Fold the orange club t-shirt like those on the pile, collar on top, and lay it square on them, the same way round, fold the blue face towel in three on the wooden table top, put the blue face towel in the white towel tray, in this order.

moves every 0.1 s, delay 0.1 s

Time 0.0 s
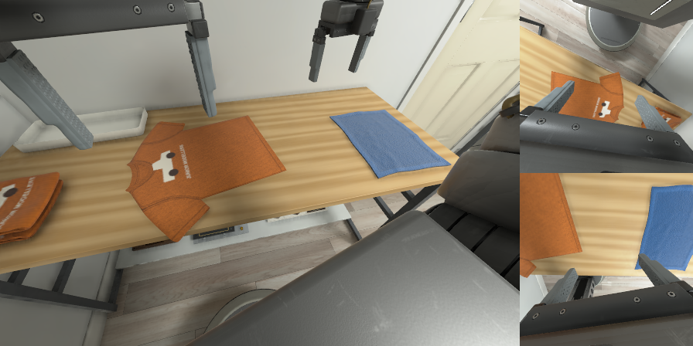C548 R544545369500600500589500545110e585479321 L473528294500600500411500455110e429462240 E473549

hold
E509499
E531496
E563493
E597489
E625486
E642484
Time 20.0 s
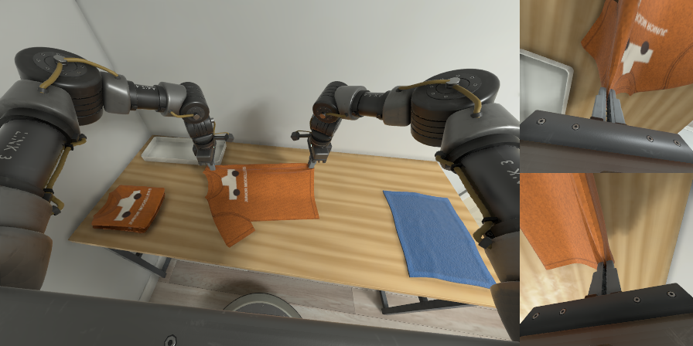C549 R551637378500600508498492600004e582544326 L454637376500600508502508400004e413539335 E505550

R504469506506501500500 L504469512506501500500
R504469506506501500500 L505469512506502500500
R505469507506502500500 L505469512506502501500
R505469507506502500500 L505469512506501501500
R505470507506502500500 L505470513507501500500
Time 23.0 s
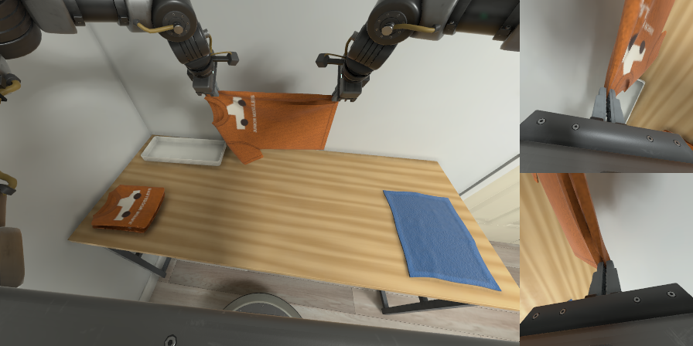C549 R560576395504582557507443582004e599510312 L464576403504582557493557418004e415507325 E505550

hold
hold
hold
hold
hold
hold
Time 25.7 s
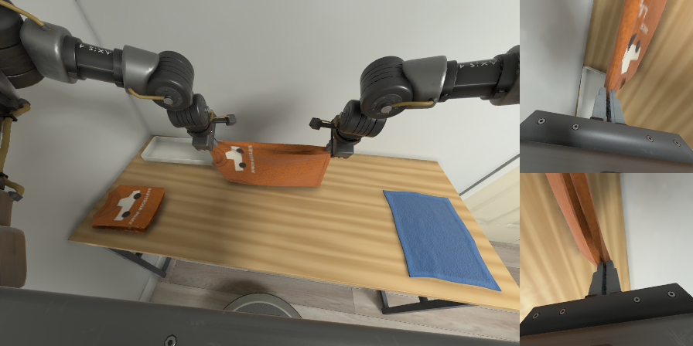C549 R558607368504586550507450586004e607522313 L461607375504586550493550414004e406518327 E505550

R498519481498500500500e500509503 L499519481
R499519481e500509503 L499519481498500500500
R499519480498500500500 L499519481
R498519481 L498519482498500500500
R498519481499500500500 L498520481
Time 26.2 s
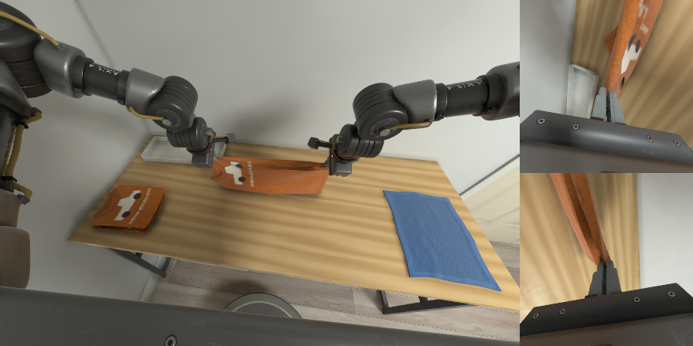C549 R557617358504588548507452588004e607526314 L461617366504588548493548413004e406522329 E505550

R498520481499500500500 L498519481498500501500
R499519481498500500500 L498519481
R499520481 L498519481
R498519482498500500500 L498519481499500500500
R498519481 L498519481498500500500e505510504
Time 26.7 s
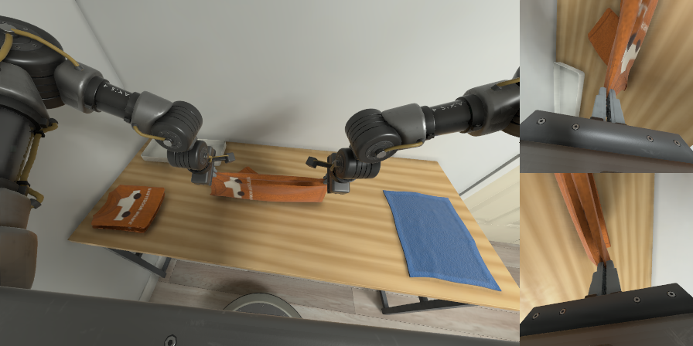C549 R556627349504589546507454589004e606532317 L460627357503589546493546411004e408528331 E505550

R498519481 L498519481
R499519480499500500500 L499519481498500500500
R499519481498500500500e493511505 L499519480
R498519480 L498519480498500500500e502521504
R498518481498500500500 L498518481e501526504
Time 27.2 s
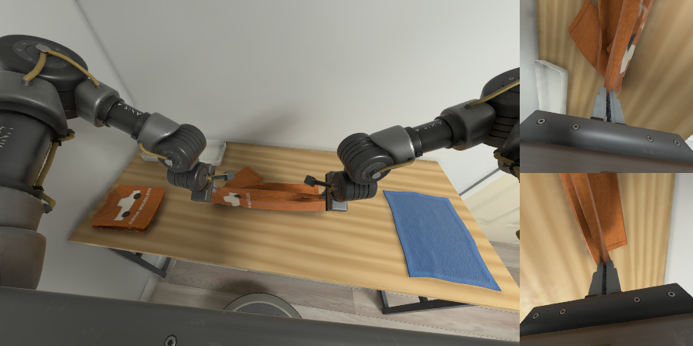C549 R555636339503590543507457590004e604539319 L459636347503590543493543410004e410535334 E505550

R498518480 L498518480498500500500e502526504
R499518480498500500500 L498518480e507519504
R499518479 L498517480e510515504
R499517479498500500500 L499517479499500501500e510516503
R498516479 L498516479498500501500e511518503
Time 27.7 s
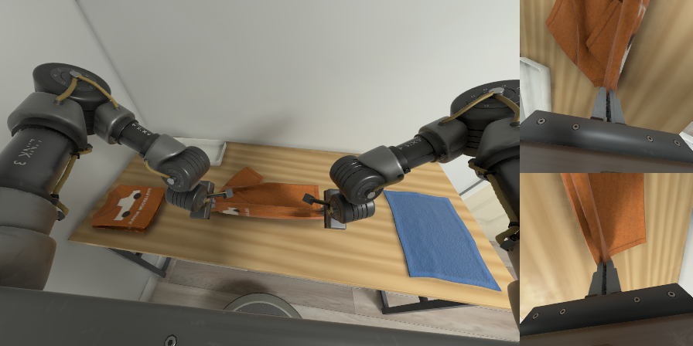C549 R555645329503591541507459591004e599546321 L458645337503591541493542409004e413545335 E505550

R497516480 L498517479e513518503
R498517478499500500500 L497518478498500500500e513516503
R498514478498500500500 L498514479e515514502
R499516477 L499515477
R499515478499500500500 L498514477499500500500
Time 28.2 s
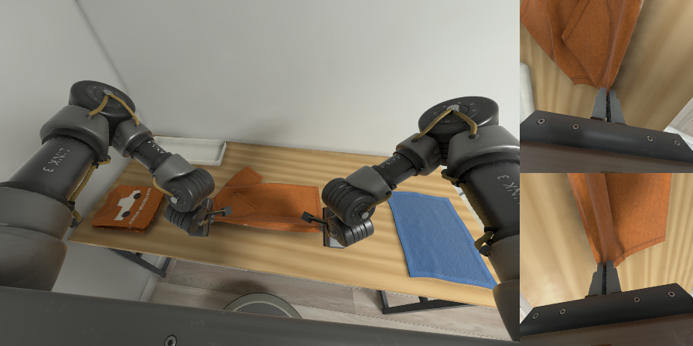C549 R554653318503592539507461592004e593554324 L457653326503592539493539408004e419554337 E505550

R498514479499500500500 L498513479
R498511482 L498512482498500500500
R499508486499500500500 L499509486e517508500
R499506490 L499506490e517502500
Le513499500
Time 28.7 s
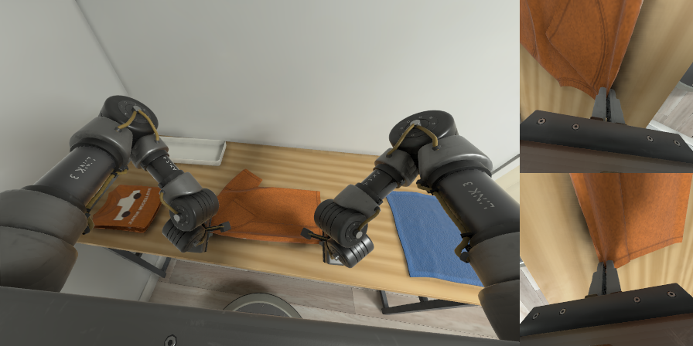C549 R553659310503593538507462592004e584562325 L457659317503593537493537408004e427561337 E505550

R500501498
hold
hold
hold
R501499499500500500538 L500499499500500500538
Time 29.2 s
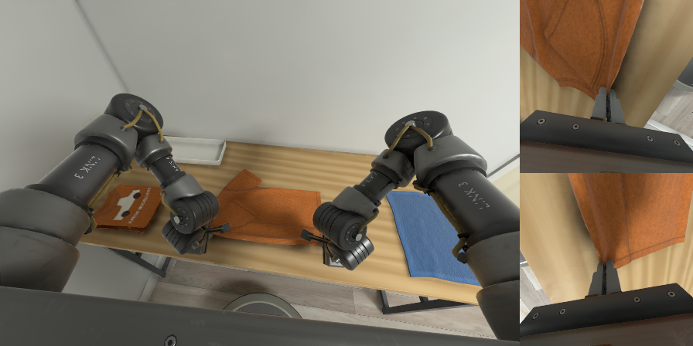C549 R553659309503593537507463592004e582563326 L457659317503593537493537407004e430561338 E505550

R501498498e495493502 L500498498
R500498498e491490503 L500498498
R499497498e489489504 L500497498
R499493497498500500500e493486502 L500493496499500501500
R500487496497500500500e497482502 L500487495498500501500
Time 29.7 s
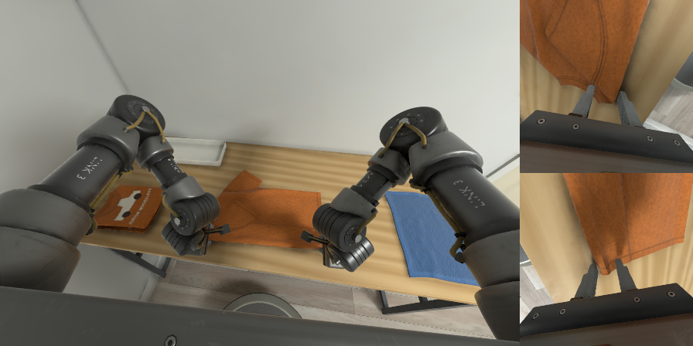C549 R553659308503593537507463593040e579561326 L457659316503593537493537407042e431561338 E505550

R500484495497501501500e502483501 L500484495497500501500
R500483494497500501500e504483499 L500483495496500500500
R499484495497500500500 L500484495496500500500
R499485496496500500500 L499485496497500500500e510469501
R499490497 L499490497e515473500
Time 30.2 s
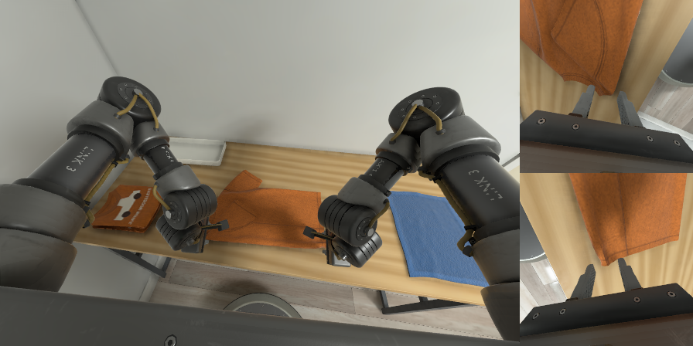C549 R553651306502595532507468594042e579552327 L456651313502595532492532405042e432553339 E505550

Le510485500
L501500499
hold
hold
hold
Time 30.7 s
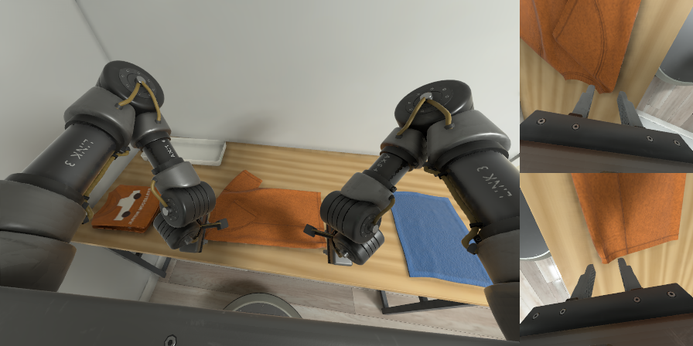C549 R553649305502595530508470595042e580549327 L456649313502595531492531405042e436546338 E505550

R501497505499500500500 L503496506498500500500e481496500
R502494511498500500500 L505492514497500500500e465495499
R503490518496500500500 L507488523496500500500e454492496
R503488522495500500500 L509487528495500500500e456494494
R503486526494500501500 L511485534494500500500e463491493
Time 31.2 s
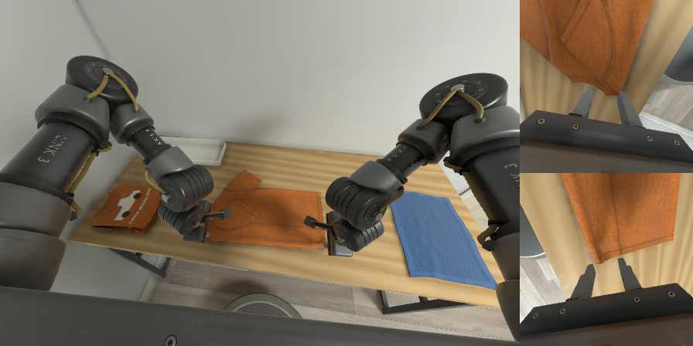C549 R553646310502596527507473596042e588545325 L458646319502596527492527404042e426544338 E505550

R503487527494500501500 L512485536494500500500
R504489528494500501500 L513487538494500500500
R504493528494500501500 L513491537494500500500
R504495529494500501500 L514495537494500501500
R504497528495500501500 L514497537495500501500
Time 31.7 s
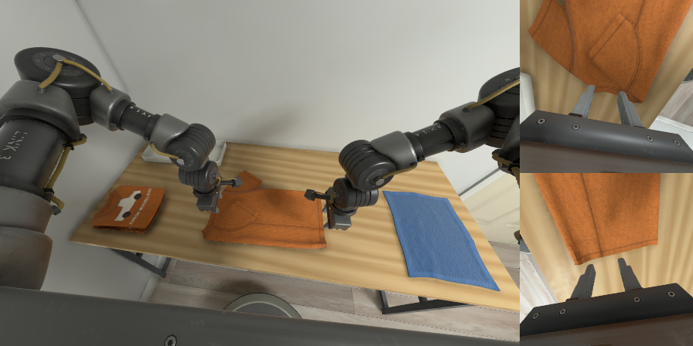C549 R555642324501599517508483598042e603539319 L464641337501599517492517402042e413539335 E505550

R503500528495500501500 L515500538496500500500
R503502527496500500500 L514502538496500500500
R504503527496500500500 L514503538496500500500
R504504527497500500500e495501502 L514504538497500500500
R504505528497500500500 L514506538497500500500
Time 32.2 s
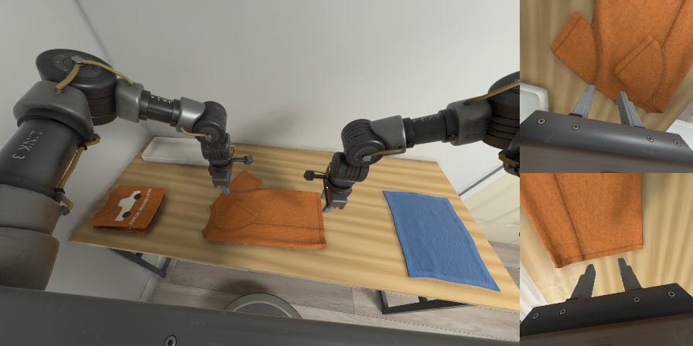C549 R557642338500600508508492599042e606539318 L472641356501600508492508401042e420540336 E505550

R503507527497500500500 L515508538497500500500
R503509527497501501500 L515510538497500500500
R503511526497500501500 L515513537497500500500
R504512524497500500500 L514513535498500501500
R503511521497500500500 L513513530498500501500
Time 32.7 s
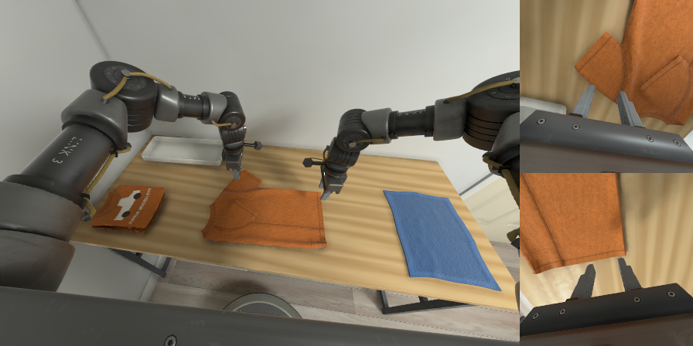C549 R558646351500600503508497600042e602542320 L479645375500600502492502400042e435546338 E505550

R502509516 L509511523
R501507511499500500500 L506508516499500500500
L503503509
R500501502 L501501503
hold
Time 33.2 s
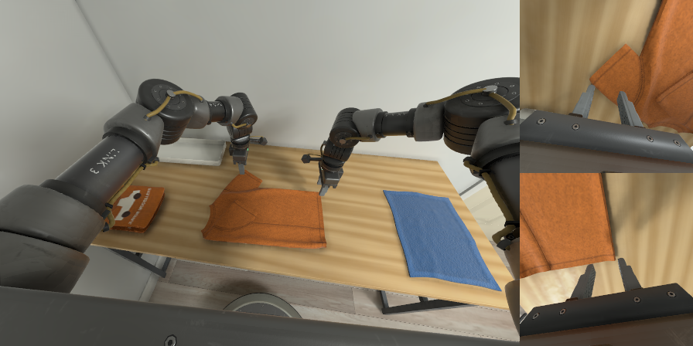C549 R559649357500600500508500600042e597546322 L482650384500600499491499400042e450553337 E505550

hold
R500502499 L500502501
R500505499 L500506501
R499510498 L500510501
R499512497 L499512502
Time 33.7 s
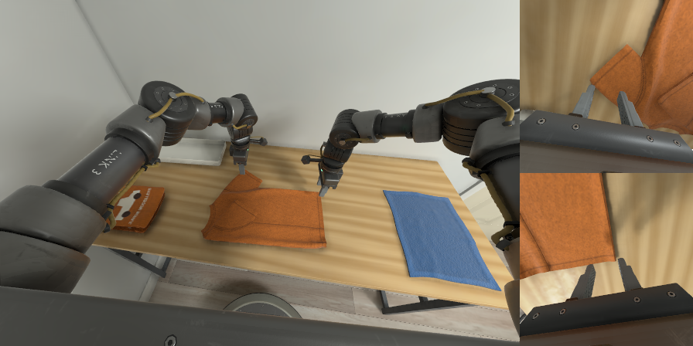C549 R559651357500600500508500600042e597546322 L483651384500600500491500400042e451554337 E505550

R499514497 L499514502
R500515498e497507502 L500515501
R500516498 L500516501
R499515498 L500516500
R500514499 L499514500
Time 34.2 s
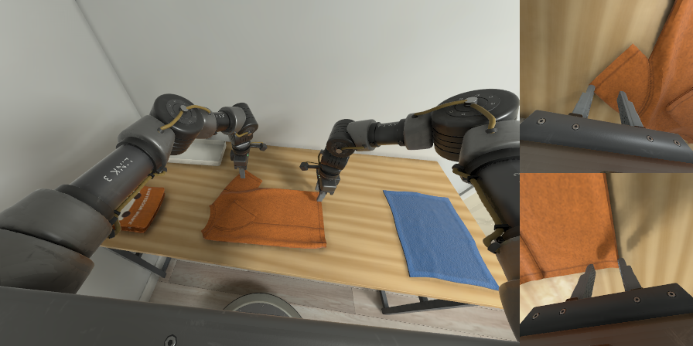C549 R559658356500600500508500600042e596551323 L482658385500600500491500400042e454560336 E505550

R500512500 L500512500
R500509500 L500509500
R500506500 L501506500
L500504500
R500502500
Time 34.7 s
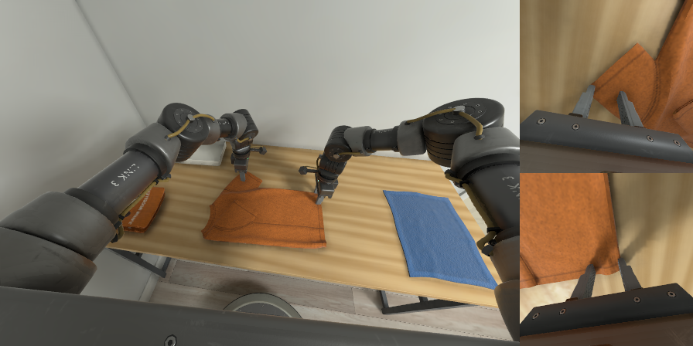C549 R559663356500600500508500600042e595555323 L482663385500600500492500400042e456565336 E505550

hold
hold
R500502500500500500497 L500503500500500500497
hold
hold
R500502501500500500497 L500503499499500500497
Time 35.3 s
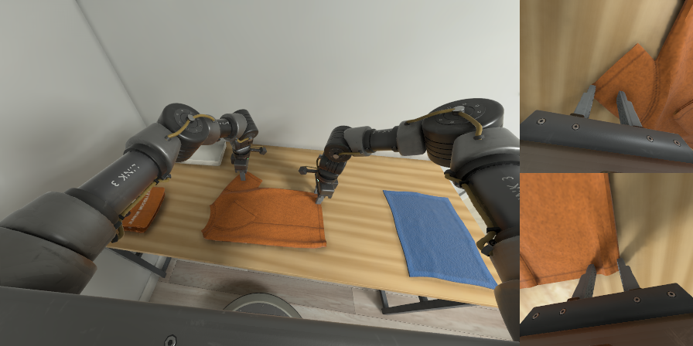C549 R559663356500600500508500600039e595555324 L482663386500600500492500400039e456565336 E505550

hold
R500502500500500500497 L500503500500500500497
R500502500
R500502500500500500497 L500503500500500500497
hold
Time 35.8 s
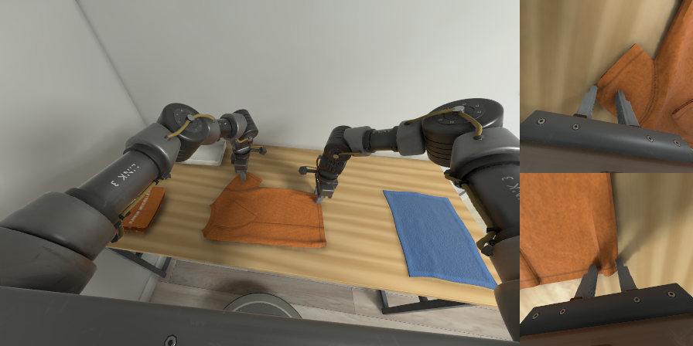C549 R559663356500600500508500600030e595555324 L482663386500600500492500400031e456565336 E505550

R500502501500500500497 L500503499499500500497
hold
R500502501500500500497 L499503500500500500497
hold
R500502500500500500497 L499503500500500500497
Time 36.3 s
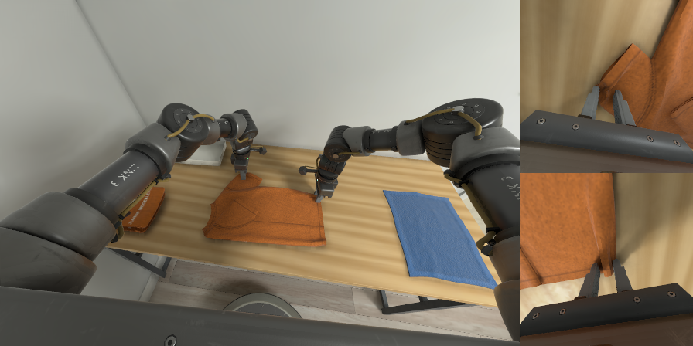C549 R559663356500600500508500600025e594555324 L482663385500600500492500400025e456565336 E505550

hold
R500502501500500500497 L500503500499500500497
hold
R500502500500500500497 L500503499500500501497
R500502500
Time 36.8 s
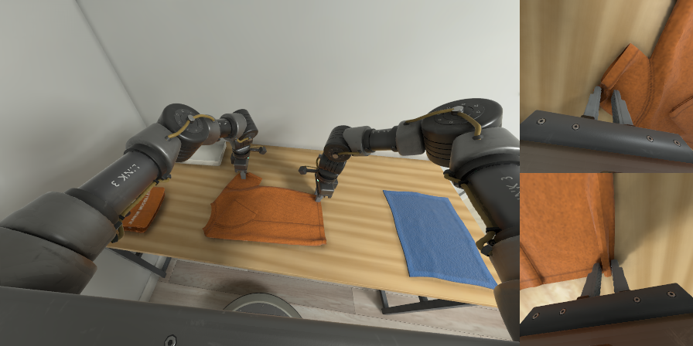C549 R559663356500600499508501600016e594555324 L482663386500600500492500400017e456565336 E505550

R500502500500500500497 L499503500500500500497
hold
R500502501500500500497 L500503499499500500497
hold
R500502500500500500497 L500503500500500500497
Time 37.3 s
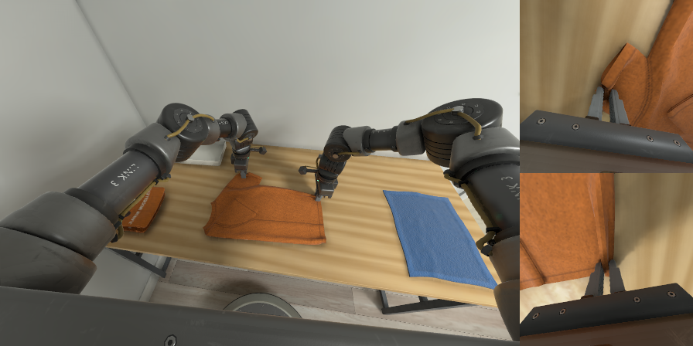C549 R559663356500600500508500600011e594555324 L483663385500600500492500400012e456565336 E505550

R500502500 L499503500500500500500
R500502500500500500497 L499503500500500500497
hold
L500503500499500500497
hold
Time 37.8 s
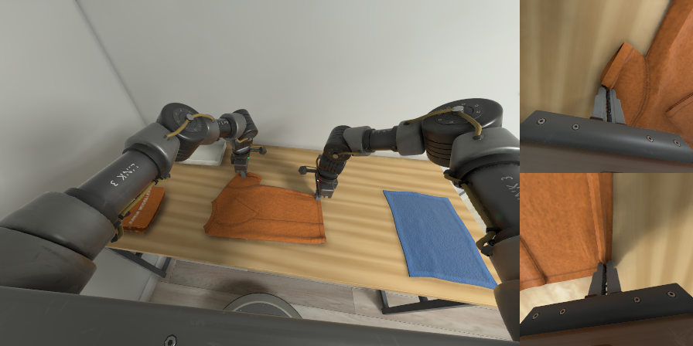C549 R559663356500600500508500600004e594555324 L482663385500600500492500400003e455565336 E505550

hold
R500502500500500500507
hold
L500503499500500501507
hold
L500503499500500500500
hold
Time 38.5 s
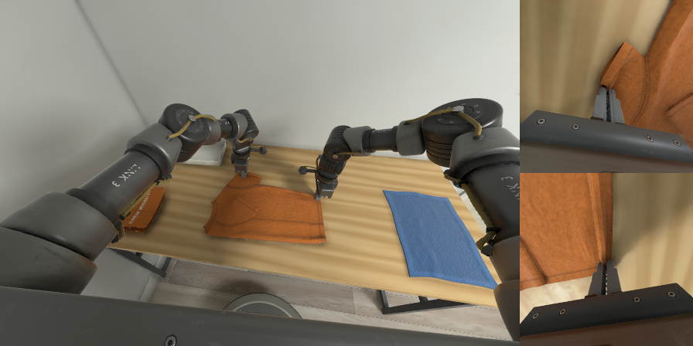C549 R559663356500600500508500600004e594555324 L482663385499600500492500400004e456565336 E505550

L499503500500500500507
hold
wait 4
R500502500500500500490 L500503499499500500490
hold
hold
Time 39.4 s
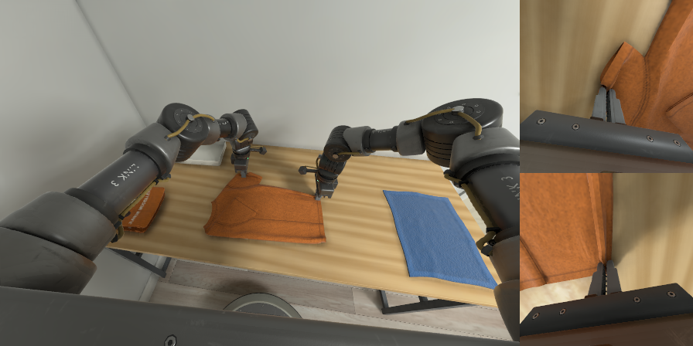C549 R559663356500600500508500600004e594555324 L482663385500600500492500400004e456565336 E505550

hold
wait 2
R500500500 L499499499501500500500
R500498500502500500500 L499495498
R500495500503500500500 L499489496502500500500
R500492499504500500500 L499484494502499500500
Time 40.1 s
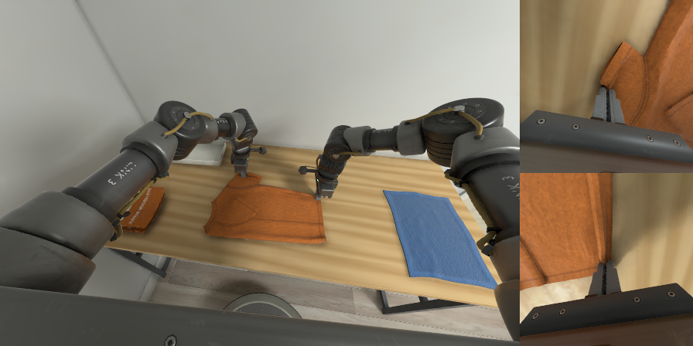C549 R559663356500600501508499600003e595555323 L482662385500600501491501400003e454563336 E505550

R500491499505500500500 L499480492503500500500e478483505
R499491499505499500500e509496497 L499480491503500500500
R499492499505500500500e510500497 L499480490503500499500
R500493498505500500500e511500496 L499483489503500499500
R501493498506500499500e510499496 L499483488504500500500
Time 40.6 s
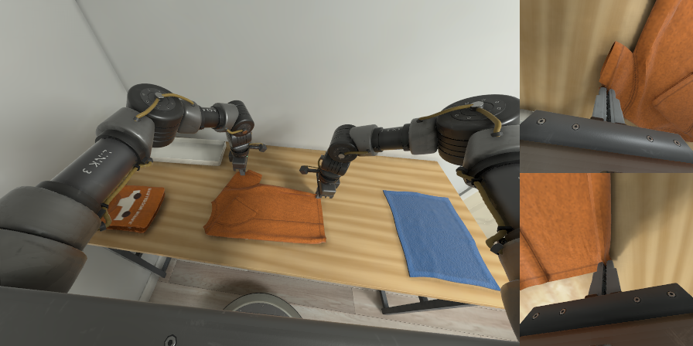C549 R558658356500600508508492599003e599552322 L482653381500600506492506401003e443555338 E505550

R500493497506500499500 L500482487504500500500
R500494496506500499500 L499482485504500500500
R499494496506500500500 L499483484503500499500
R499494497505500500500 L498485484503500499500
R500495496505500500500 L498487483503500500500
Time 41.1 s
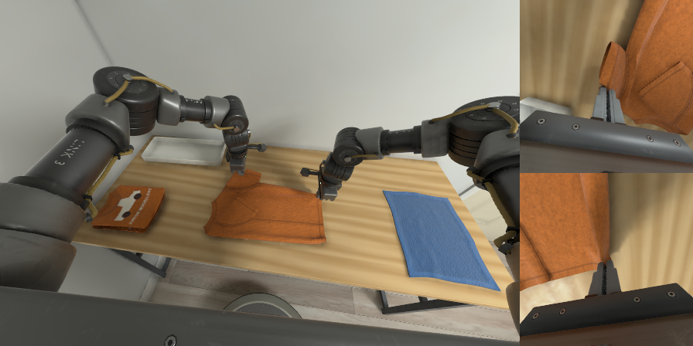C549 R558656354501598518508481598003e603552320 L482645374501599513492513401003e434547338 E505550

R500497495506500499500 L498489481504500500500
R500498495506500499500 L498492481504500500500
R499499494506500499500 L499496481504500500500
R499499495506500499500 L499499481504500500500
R500500494507500499500 L498501480504499499500
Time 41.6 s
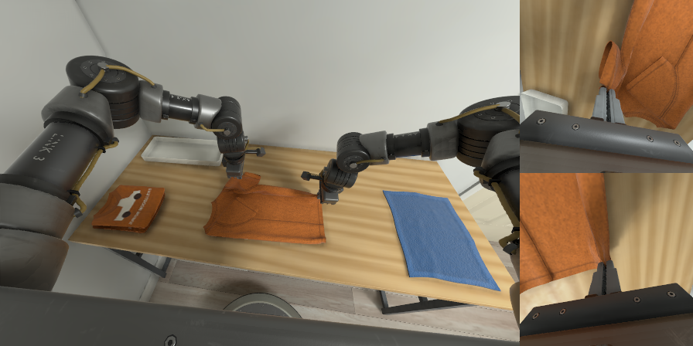C549 R558654352502596528508472596003e605551319 L481640365501598519492519402003e428543338 E505550

R500500494507500500500 L498501479504500499500
R500500493507500500500 L498501478504500500500
R500499493506500500500 L498501478504500500500
R500499493506500499500 L499502479504500500500
R499499493507500499500 L498503479503500500500
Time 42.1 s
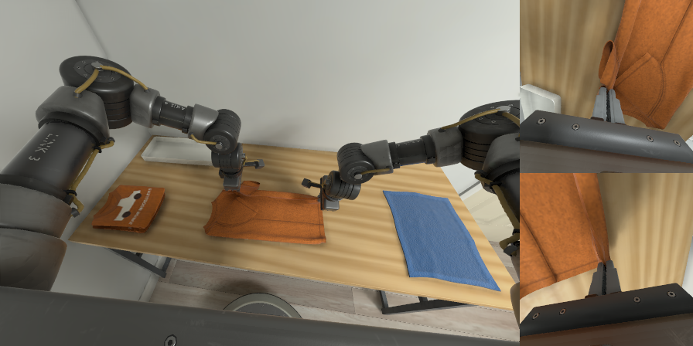C549 R558654349503592538508461592003e607553318 L480640355502596527492527404003e426543338 E505550

R498500493507500499500 L498504480503500500500
R499500493506500499500 L498505481504500500500
R500501494505500500500 L499507482504500500500
R500503493505500500500 L499510483503500500500
R500505494506500500500e501515498 L499514484503500500500
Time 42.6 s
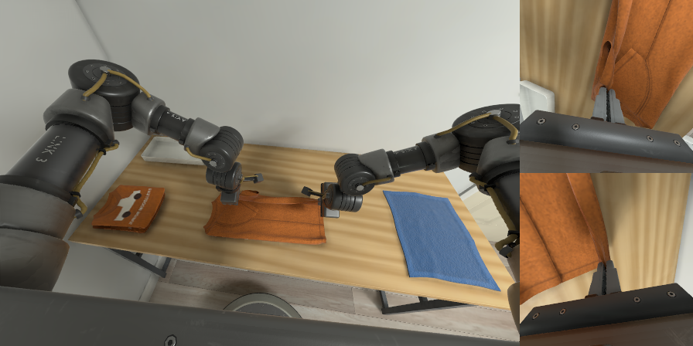C549 R558654345504588548507452587003e606555319 L479643345502594533492533406003e428545338 E505550

R499505494506500499500e499518499 L499516484503500499500
R500505494505500499500 L498517484504500499500
R499505494505500499500 L498516485504500500500
R499506494505500499500 L499516486503500500500
R499506494505500500500 L499517487503500500500
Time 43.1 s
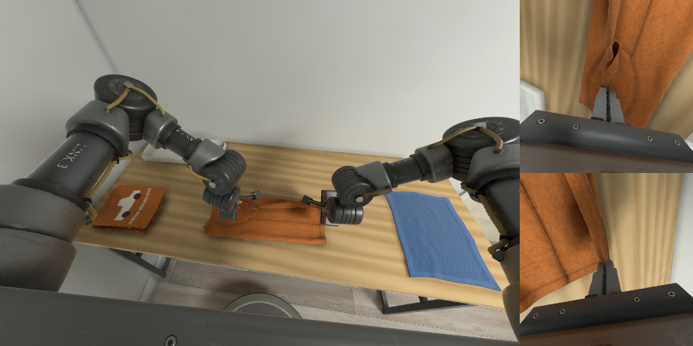C549 R558656342504583555507444583003e606561318 L478650337503592538492538408003e433552338 E505550

R500505494504500500500 L499516489e513515498
R500505494503500500500 L499514491502500500500e513512498
R499504496503500500500 L500510493502500500500
R500503497 L500508495
R500502498
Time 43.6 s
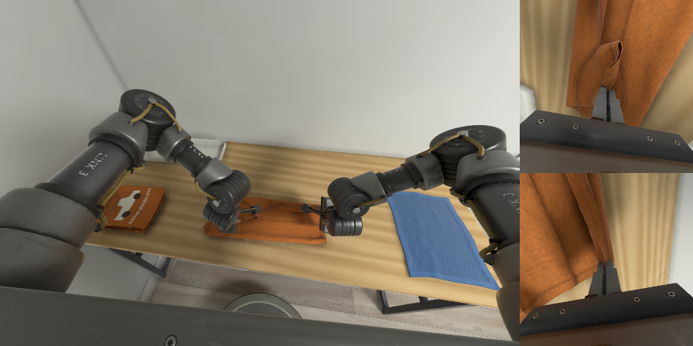C549 R557658340504579561507439579003e603566319 L478657332503591542492542409003e439559338 E505550

hold
hold
hold
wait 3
R500500500498500500500 L499500497
R500499499496500500500 L499501494
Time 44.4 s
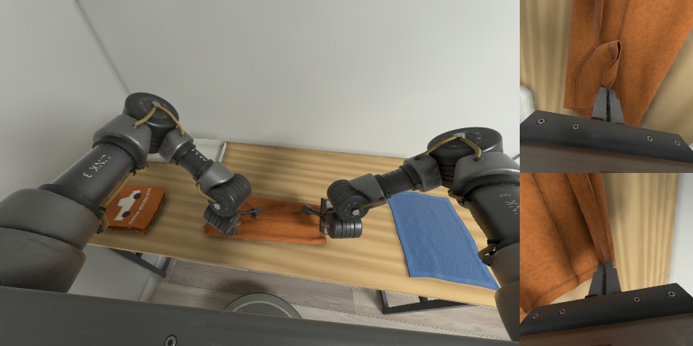C549 R557659339505579561507439579003e603567319 L478658332503591542492542410003e440560338 E505550

R500499499495500500500 L499501492
R500499498496500500500 L500500492
R500499499497500500500 L500500495
hold
hold
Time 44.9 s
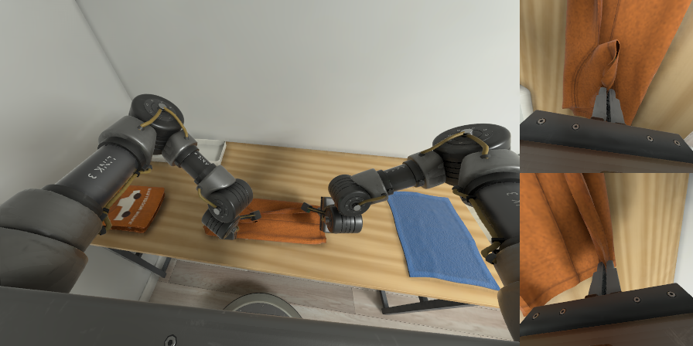C549 R557659339505583555507444583003e604565319 L478658328503591542492542410003e442561338 E505550

hold
R500500500497500501527 L500499499499500500527
R500500499494500501500 L500499497497500500500
R500499498492500501500 L500498497496500500500
R500499497492500500500 L500499497496500500500
R499499498492500500500 L499499497496500500500
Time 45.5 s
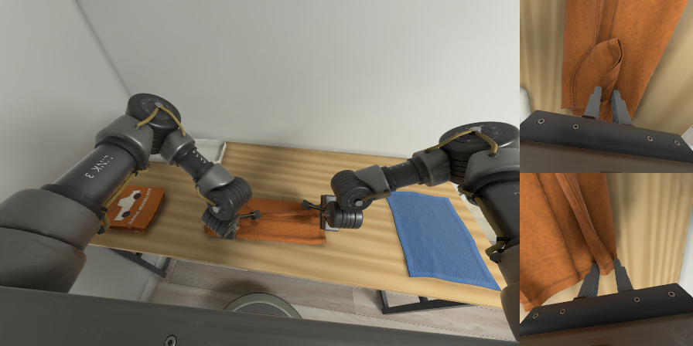C549 R557659338504587550507450586031e606563318 L478658328503592539492539408026e440560338 E505550

R499499498492500501500 L499499497496500500500
L500498498497500500500
L501499499
R500500500499500500500
hold
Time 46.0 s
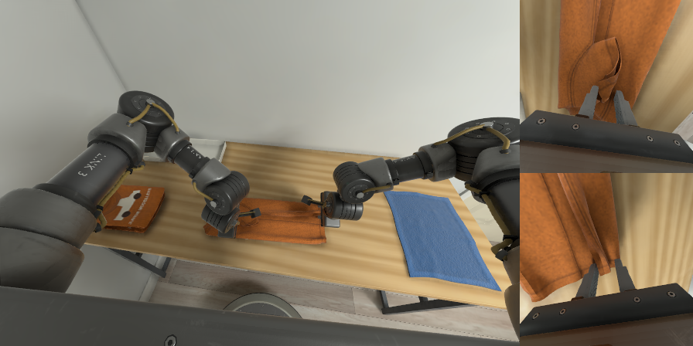C549 R557658338503591541507459591030e607560318 L478657327503594534492534406030e438559338 E505550

hold
hold
R500500500497500500500 L500500501497500501500
R500501501494500500500 L500501502494500501500
R500501503490500501500 L500501503491500501500
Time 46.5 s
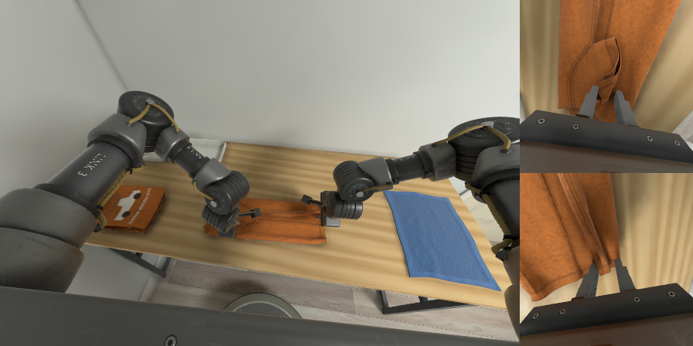C549 R557658338503592539508461592030e607560318 L478658327503594533492533406030e437559338 E505550

R500501503487500501500e502491501 L501501503489500501500
R500501503485500501500 L502501502487500501500
R500501501484500502500 L502501500485500501500
R499500498483500502500 L501500498485500501500
R499499496483500502500 L501499497485500501500
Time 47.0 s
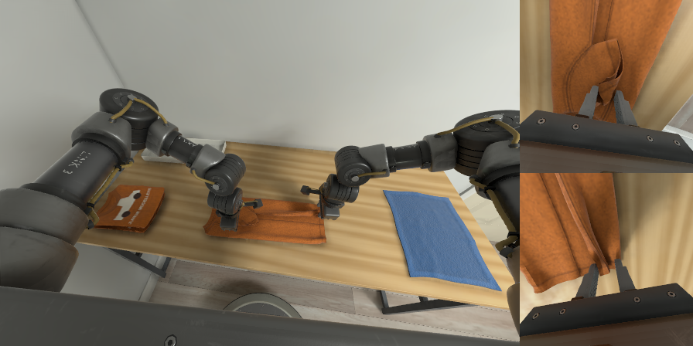C549 R557659339502598518508482598030e607557318 L478658328500599514492514401030e430558338 E505550

R498499494483500501500 L501499495486500501500
R498499493484500501500 L500499493488499501500
R498498491485500501500 L500500491489500501500
R498498489487500502500 L500500489491500500500
R498499485491500501500e496500502 L501499485493500500500
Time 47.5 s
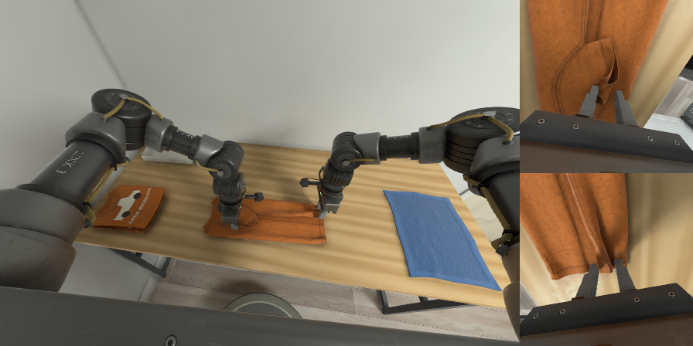C549 R556658336499599490508510599030e603557320 L479658325499600491492491401030e427558338 E505550

R498499481495500500500e499499501 L500499481
R498499478497500500500 L500499478498500500500
R499499478 L499499478498500500500
R499499481 L498499482
R500497486501500500500 L497498488500500500500
